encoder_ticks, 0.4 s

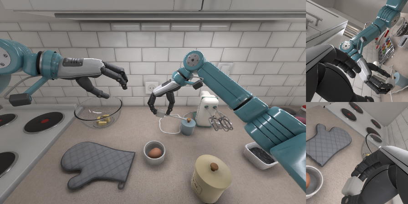R joints 89 14 -54 64 93 -88 -34, 556 -32 181, -8 3 -100, 12 99 2, 38, tips 14 18 125, 21 71 125, 4 72 125. L joints 81 52 -41 112 105 -58 -30, 483 118 312, 41 -43 -80, -6 87 -49, 52, tips 15 -14 124, 21 -81 125, 4 -80 125. Torso joints 298. Base. Head 0 31. Camera 162 0 466, 85 0 -52, 0 -100 0
3063,2210,1439,2774,3107,1041,1658,38,14,18,125,21,71,125,4,72,125,2973,2635,1587,3323,3244,1384,1707,52,15,-14,124,21,-81,125,4,-80,125,298,0,0,2048,2049,2405

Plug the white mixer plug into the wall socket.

2968,2302,1549,2865,3186,1141,1798,24,19,47,117,21,56,121,4,63,123,3000,2542,1527,3306,3142,1411,1773,52,15,-13,124,21,-81,125,4,-80,125,298,0,0,2048,2049,2405
